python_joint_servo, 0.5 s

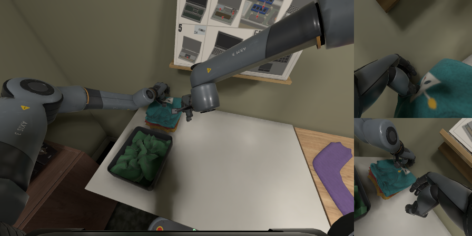R joints 128 48 -128 112 -113 37 -85, 531 -44 156, 7 1 -100, 98 16 8, 37, tips 17 20 123, 26 73 125, 6 74 124, -15 73 121. L joints 83 44 -115 71 -25 -20 142, 755 69 82, 44 -16 -88, -83 31 -47, 26, tips 17 -26 123, 25 -68 124, 6 -68 124, -14 -68 121. Torso joints 685. Base. Head 0 49. Camera 129 0 588, 66 0 -75, 0 -100 0
right.servo_j([2.235, 0.834, -2.227, 1.961, -1.978, 0.638, -1.476])
right.gripper.move(0.037)
right.move_thumb(0.017, 0.020, 0.123)
right.move_index(0.026, 0.073, 0.125)
right.move_middle(0.006, 0.074, 0.124)
right.move_ring(-0.015, 0.073, 0.121)
left.servo_j([1.443, 0.768, -2.005, 1.238, -0.445, -0.348, 2.486])
left.gripper.move(0.026)
left.move_thumb(0.017, -0.026, 0.123)
left.move_index(0.025, -0.068, 0.124)
left.move_middle(0.006, -0.068, 0.124)
left.move_ring(-0.014, -0.068, 0.121)
torso.move(0.685)
base.move(0.000, 0.000, 0.000)
head.move(0.000, 0.849)

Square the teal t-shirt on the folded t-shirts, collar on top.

right.move_index(0.026, 0.074, 0.125)
right.move_middle(0.006, 0.074, 0.125)
right.move_ring(-0.015, 0.074, 0.121)
left.servo_j([1.490, 0.792, -2.027, 1.283, -0.392, -0.349, 2.457])
left.move_index(0.025, -0.069, 0.124)
left.move_middle(0.006, -0.069, 0.124)
